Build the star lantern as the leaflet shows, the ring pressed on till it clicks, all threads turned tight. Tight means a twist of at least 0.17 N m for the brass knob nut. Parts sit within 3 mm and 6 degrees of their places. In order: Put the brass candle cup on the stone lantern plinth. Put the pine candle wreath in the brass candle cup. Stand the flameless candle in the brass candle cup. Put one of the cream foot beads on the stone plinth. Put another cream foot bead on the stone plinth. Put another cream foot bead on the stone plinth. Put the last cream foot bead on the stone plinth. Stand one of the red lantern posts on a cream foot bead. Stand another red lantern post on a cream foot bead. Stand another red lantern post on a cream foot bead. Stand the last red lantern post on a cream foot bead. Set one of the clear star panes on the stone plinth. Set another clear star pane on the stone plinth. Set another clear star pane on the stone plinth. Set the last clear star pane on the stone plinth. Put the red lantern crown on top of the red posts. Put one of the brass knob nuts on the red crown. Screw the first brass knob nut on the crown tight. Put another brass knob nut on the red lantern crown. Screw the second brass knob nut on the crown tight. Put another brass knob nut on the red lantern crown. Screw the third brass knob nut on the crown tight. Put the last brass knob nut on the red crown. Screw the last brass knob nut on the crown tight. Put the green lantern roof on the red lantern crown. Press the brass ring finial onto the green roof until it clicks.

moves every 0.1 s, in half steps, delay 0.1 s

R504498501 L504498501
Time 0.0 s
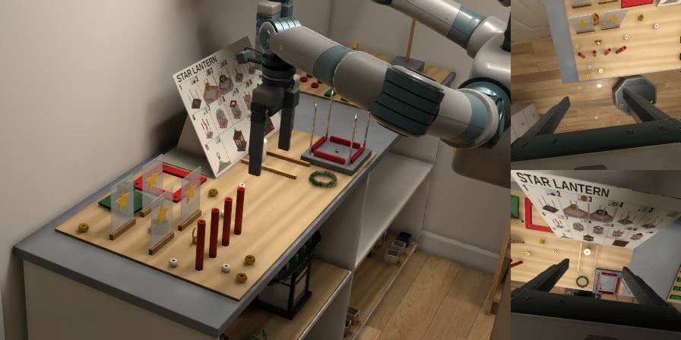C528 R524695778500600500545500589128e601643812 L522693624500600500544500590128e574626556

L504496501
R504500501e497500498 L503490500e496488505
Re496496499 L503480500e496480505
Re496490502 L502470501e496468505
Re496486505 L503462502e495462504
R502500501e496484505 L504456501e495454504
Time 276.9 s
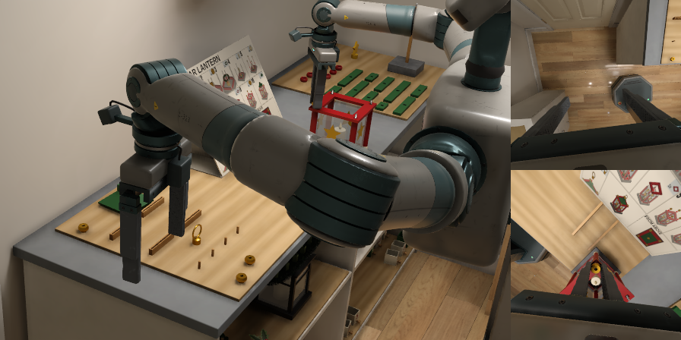C528 R558722771500600499484501599024e637651741 L477673501500600500537500593128e534605437

hold
R501498498500520500500
R501498498500536500500
R501498498500536500500
hold
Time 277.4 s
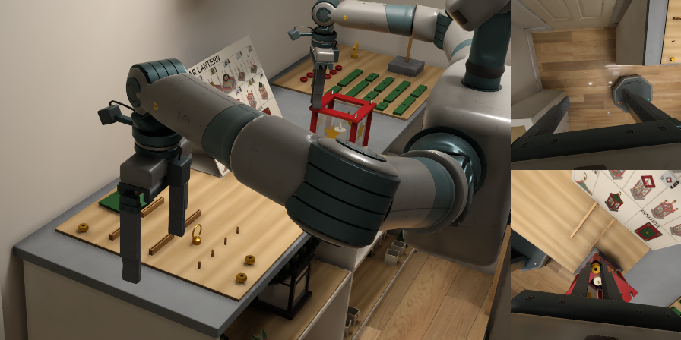C528 R558722772500600499499501600023e637651741 L477673501500600500537500593128e534605437

hold
hold
hold
R501496498500500500510
R501496498500500500509
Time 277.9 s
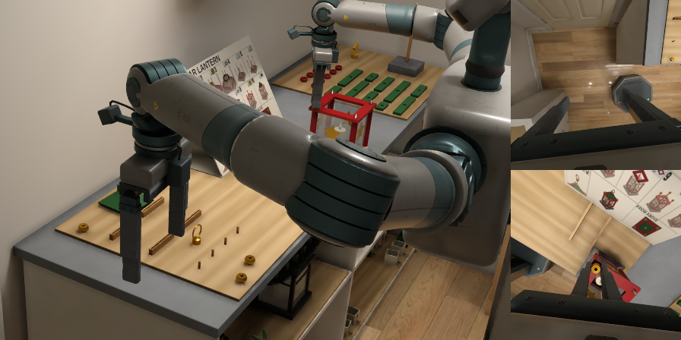C528 R558722771500600499503501600033e637651741 L477673501500600500537500593128e534605437

R501492498
R501470496502496501500
R498444486502490501500
R488434450500468500500
R476446410500446500500
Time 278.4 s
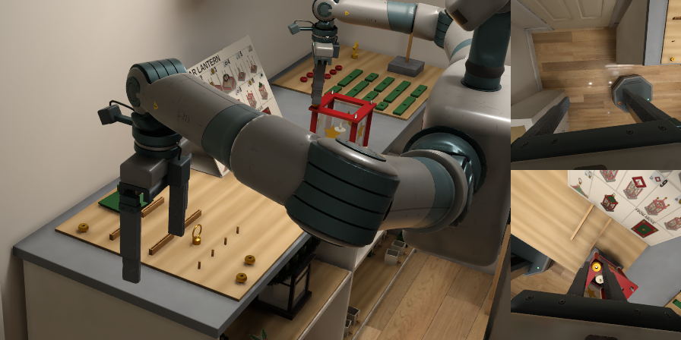C528 R558715769500600500497500600032e638650741 L477673501500600500537500593128e534605437

R465480376500424500500
R460512360500414500505e480500502
R460536352498410499500e469504504
R460546352498408499500
R460550352498408499500
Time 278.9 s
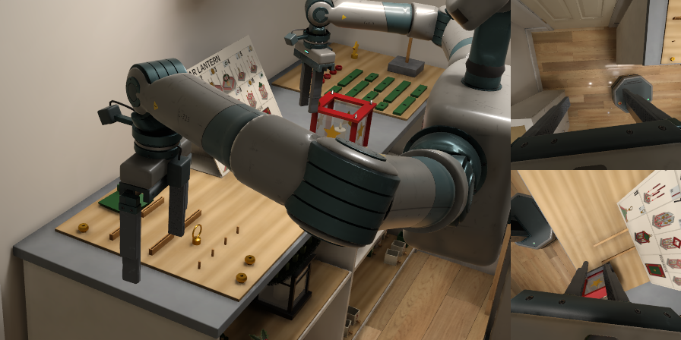C528 R549717742501600500442500581037e634650741 L477673501500600500537500593128e534605437

R459548351498408499500
R459548351497408500500
R457548353497408500500
R457548353499408502500e408522494
R459548354499408502500e397524489
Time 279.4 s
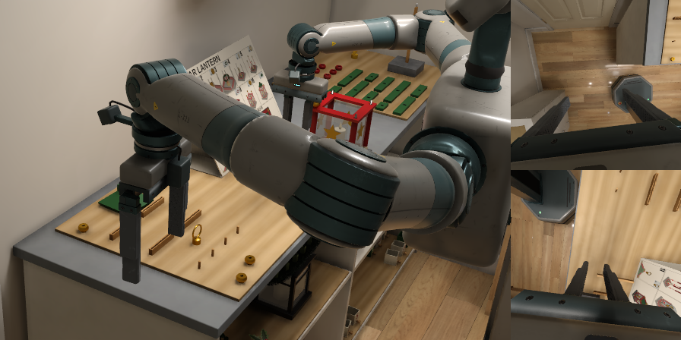C528 R540727712501600501404501528037e619654741 L477673501500600500537500593128e534605437

R460548352499408502500e391526484
R460548352497408500500e380532475
R460550352498408499500e377538470
R459548354500408500500e370538459
R459548354499408502500e368536451
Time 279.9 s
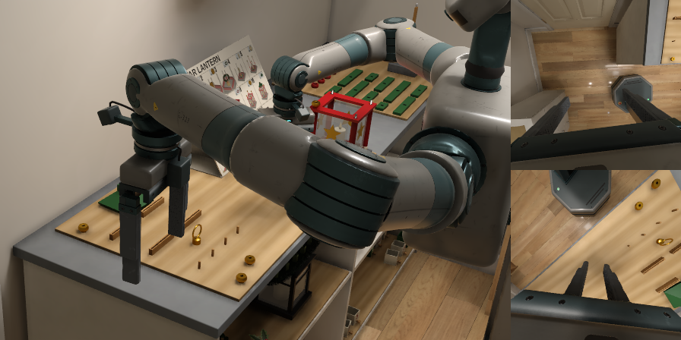C528 R531738682501600501407501463037e595661736 L477673501500600500537500593128e534605437

R459548354499408502500
R459548354497408500500
R458546356499410502500
R461544361499414502500
R464542371499420502500e390530414
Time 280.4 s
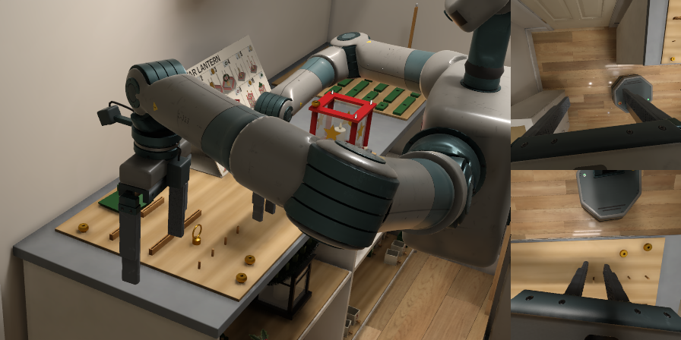C528 R522748652500600501449501414037e568669722 L477673500500600500537500593128e534605437

R471534397500434500500
R479524426500452500500
R489512459499472502500
hold
R502500497
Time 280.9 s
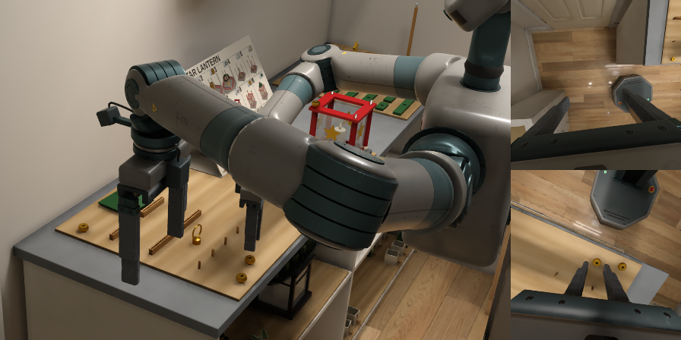C528 R517753636500600501481501402037e555672711 L477673500500600500537500593128e534605437

hold
hold
hold
hold
hold
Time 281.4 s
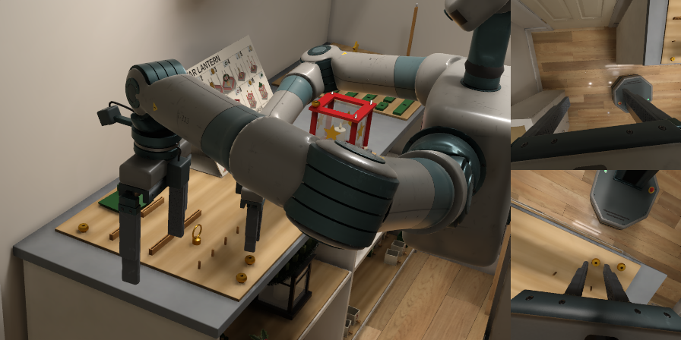C528 R518753636500600501481500402037e555672711 L477673500500600500537500593128e534605437

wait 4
R503498502
hold
hold
R502520501
R502540501498500499500
R502556501
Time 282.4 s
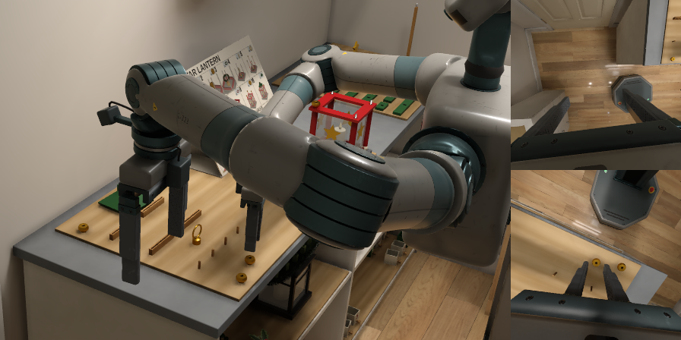C528 R518754637500600500481500402037e556674711 L477673500500600500537500593128e534605437

R500554503
R502544501
R502532501
R503518500
hold
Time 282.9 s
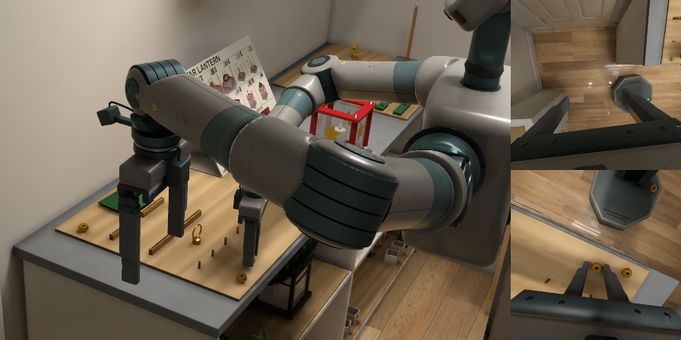C528 R517764637501600500481500402037e557679710 L477673500500600500537500593128e534605437

hold
hold
R502498501500500500483
hold
hold
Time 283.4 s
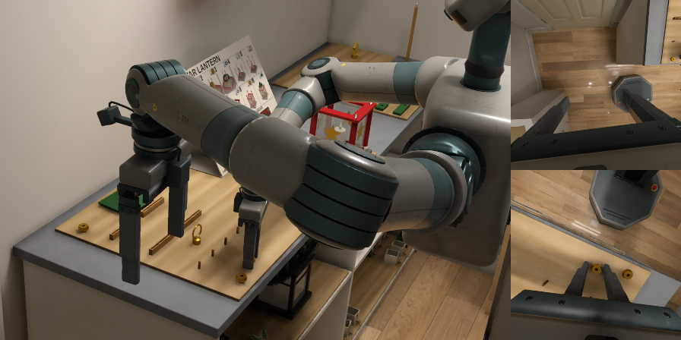C528 R518765637501600500481500402024e557679710 L477673500500600500537500593128e534605437

hold
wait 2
R511474516500490500500
R522452537500476500500e520454536
R542432573499452502500
R561426604500432500500
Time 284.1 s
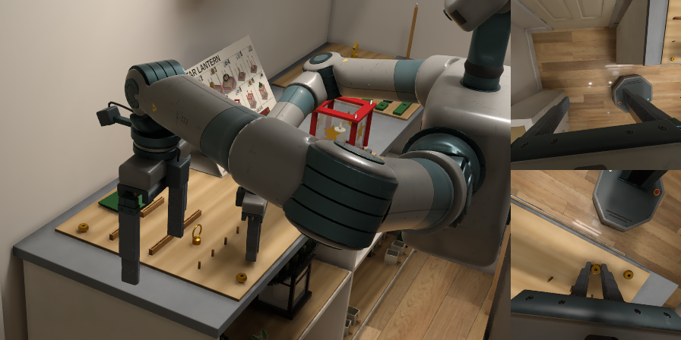C528 R520759642500600500492500400024e560674715 L477673500500600500537500593128e534605437

R573428625500418500500
R578430634501410498500
R580434635501408498500e634422582
R578434634501408498500e644428572
R578434634501408498500e656434563
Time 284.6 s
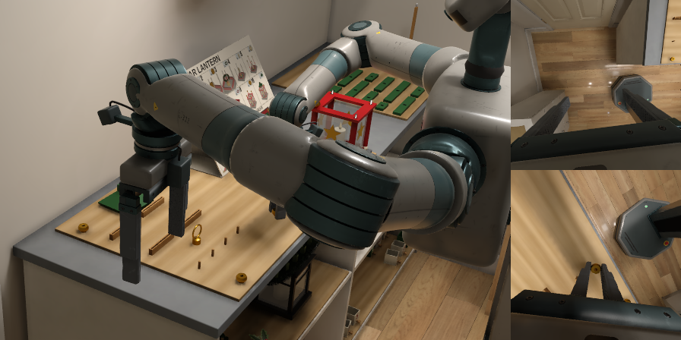C528 R535745668500600500552500414024e586658733 L477673501500600500537500593128e534605437

R577434636501406498500e660440551
R578434637501406498500
R578434637501406498500
R578434634501406498500
R577434636501406498500
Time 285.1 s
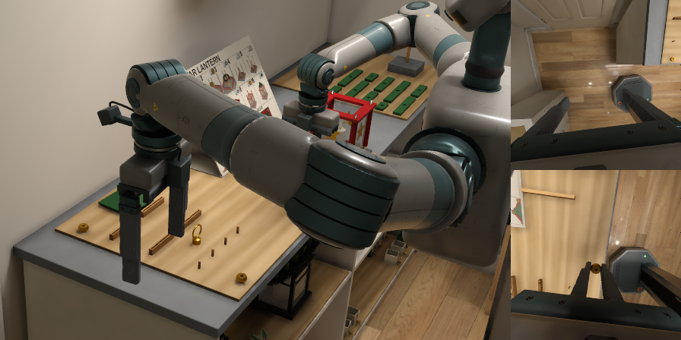C528 R551731696500600500593500464024e621648741 L477673501500600500537500593128e534605437

R578434634501406498500
R577434636501406498500
R577434636501406498500
R577434636503406500500
R577434636503406500500
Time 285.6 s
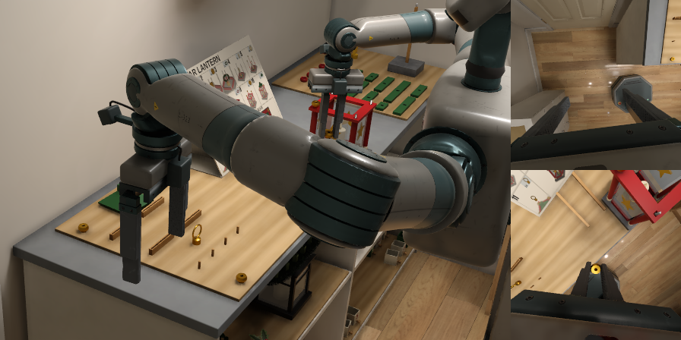C528 R566718724500600500595501530024e650647739 L477673501500600500537500593128e534605437

R578434637503406500500
R577434636503406500500
R575438632503410500500
R564458613503422500500
R551480588503438500500
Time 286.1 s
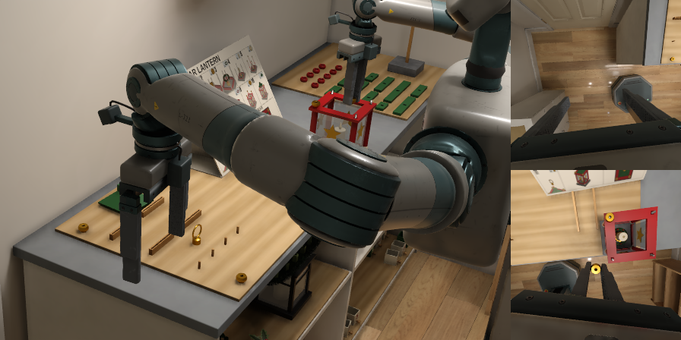C528 R582705752499600500558501581024e665648734 L477673501500600500537500593128e534605437

R531500555503460500500
R515510527
R505514506
R500514500501498498500
R501510498
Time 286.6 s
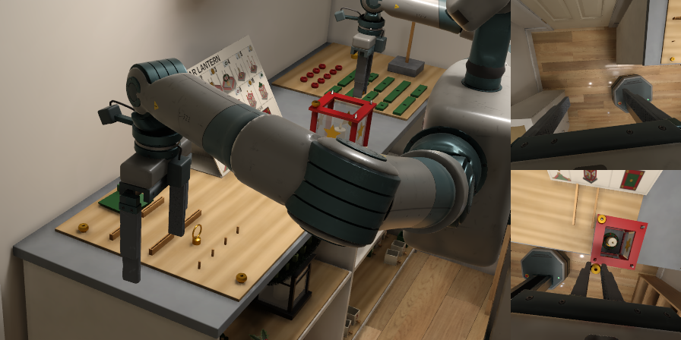C528 R585707759499600500543500590024e667648733 L477673501500600500537500593128e534605437

hold
hold
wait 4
R499498494
hold
hold
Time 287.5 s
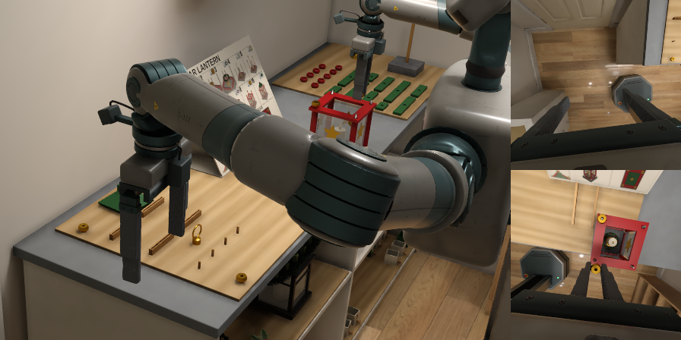C528 R585708759499600500543500590024e667648734 L477673501500600500537500593128e534605437

hold
hold
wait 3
R502510497e500508500
R502526497
R502538497
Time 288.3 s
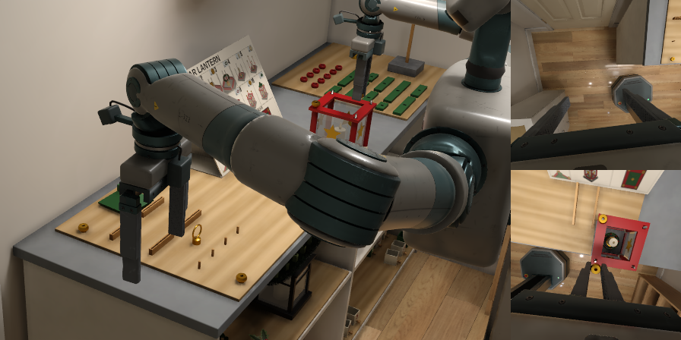C528 R585710758499600500543500590024e667649734 L477673501500600500537500593128e534605437

R501540498
R501536498
R501530498
R502520497
R501512498
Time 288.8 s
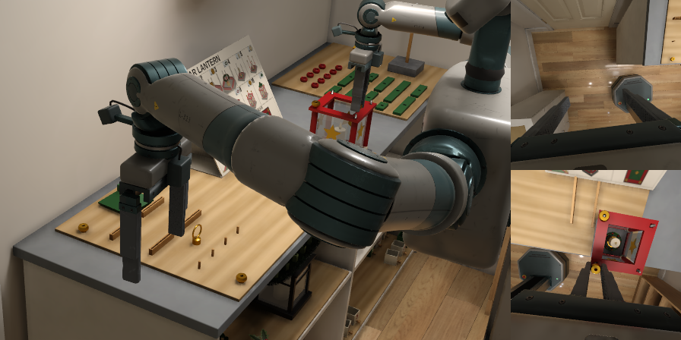C528 R585717758500600500543500590024e667650733 L477673501500600500537500593128e534605437

R501506498
hold
R501504498
R501506498
R501508498
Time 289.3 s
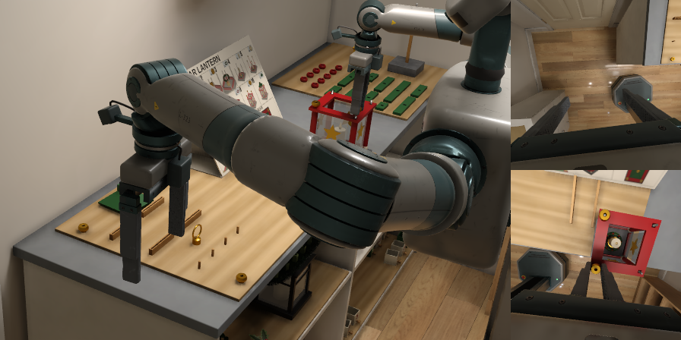C528 R585719758499600500543500590024e667650733 L477673501500600500537500593128e534605437

R501510498
R501512498
R502514497
R501510498
hold
